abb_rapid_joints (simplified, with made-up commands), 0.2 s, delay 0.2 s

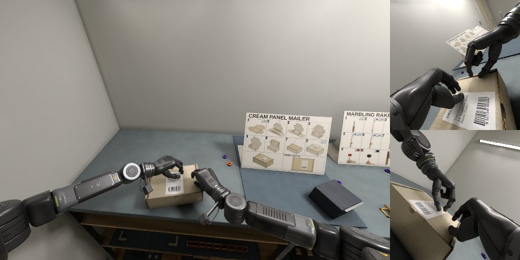R joints 41 35 -76 104 148 32 -95, 491 2 95, 56 38 -74, 61 42 68, 5, tips 15 33 124, 16 61 125, 6 44 74, -10 40 66, -22 39 59. L joints 56 44 -80 88 -64 13 132, 529 75 94, 24 -46 -86, -54 67 -51, 6, tips 24 -36 125, 24 -57 126, 6 -57 125, -10 -40 66, -22 -39 59. Torso joints 381. Base. Head 0 35. Camera 77 1 651, 82 0 -57, 0 -100 0
T_ROB_R: MoveAbsJ [40.9,35.4,-76.5,104.3,147.6,32.1,-94.7], v10, fine, tool0;
T_ROB_R: g_MoveTo 4.9;
T_ROB_R: Set_thumb [15.2,32.8,123.9];
T_ROB_R: Set_index [15.9,61.4,124.9];
T_ROB_R: Set_middle [6.5,43.9,73.9];
T_ROB_R: Set_ring [-9.7,40.0,65.8];
T_ROB_R: Set_little [-21.5,39.3,59.5];
T_ROB_L: MoveAbsJ [56.4,44.0,-80.0,88.4,-64.1,12.7,132.3], v10, fine, tool0;
T_ROB_L: g_MoveTo 6.1;
T_ROB_L: Set_thumb [24.1,-35.7,124.6];
T_ROB_L: Set_index [23.7,-56.6,125.5];
T_ROB_L: Set_middle [6.1,-57.0,125.4];
T_ROB_L: Set_ring [-9.9,-40.1,65.9];
T_ROB_L: Set_little [-21.5,-39.4,59.4];
Set_torso [381.3];
Set_base [0.0,0.0,0.0];
Set_head [0.0,34.9];

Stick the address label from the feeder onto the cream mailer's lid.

T_ROB_R: MoveAbsJ [40.4,35.1,-76.5,103.6,147.1,31.9,-94.5], v30, fine, tool0;
T_ROB_R: g_MoveTo 21.6;
T_ROB_R: Set_thumb [13.9,16.1,126.7];
T_ROB_R: Set_index [15.8,61.7,124.9];
T_ROB_R: Set_middle [6.4,44.2,73.8];
T_ROB_R: Set_ring [-9.8,40.0,65.9];
T_ROB_R: Set_little [-21.4,39.4,59.5];
T_ROB_L: MoveAbsJ [53.8,41.2,-74.6,82.9,-62.6,17.0,127.7], v150, fine, tool0;
T_ROB_L: g_MoveTo 13.1;
T_ROB_L: Set_thumb [9.6,-29.3,125.5];
T_ROB_L: Set_index [23.5,-56.9,125.5];
T_ROB_L: Set_middle [6.2,-57.2,125.4];
T_ROB_L: Set_ring [-10.0,-40.0,65.9];
T_ROB_L: Set_little [-21.2,-39.1,59.0];
Set_base [0.2,0.0,0.0];
